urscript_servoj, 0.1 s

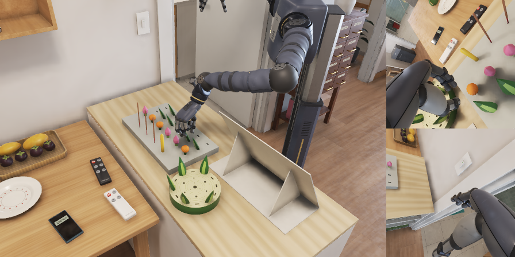R joints 145 56 -112 136 92 -78 78, 402 -181 455, 0 0 -100, 100 0 0, 96, tips 15 -12 123, 21 106 124, 4 106 125, -13 107 122, -28 104 102. L joints 76 75 -99 109 44 -68 73, 484 436 151, -17 10 -98, -88 -47 10, 20, tips 15 -29 125, 23 -64 125, 6 -65 126, -10 -41 66, -21 -39 59. Torso joints 822. Base. Camera 411 1485 959, 4 -80 -60, -100 -6 2
servoj([2.5239, 0.9758, -1.9553, 2.3698, 1.5999, -1.3608, 1.3579]) # right
rq_move(0) # right
set_thumb([0.015, -0.012, 0.123]) # right
set_index([0.021, 0.106, 0.124]) # right
set_middle([0.004, 0.106, 0.125]) # right
set_ring([-0.013, 0.107, 0.122]) # right
set_little([-0.028, 0.104, 0.102]) # right
servoj([1.3279, 1.3014, -1.7244, 1.8994, 0.7741, -1.1805, 1.2809]) # left
rq_move(202) # left
set_thumb([0.015, -0.029, 0.125]) # left
set_index([0.023, -0.064, 0.125]) # left
set_middle([0.006, -0.065, 0.126]) # left
set_ring([-0.010, -0.041, 0.066]) # left
set_little([-0.021, -0.039, 0.059]) # left
set_torso([0.822])
set_base([0.000, 0.000, 0.0000])

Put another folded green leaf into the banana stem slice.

servoj([2.5249, 0.9751, -1.9545, 2.3707, 1.6010, -1.3612, 1.3593]) # right
servoj([1.3242, 1.2341, -1.7770, 1.9192, 0.7446, -1.2936, 1.5261]) # left
rq_move(201) # left
set_base([0.000, 0.000, -0.0003])
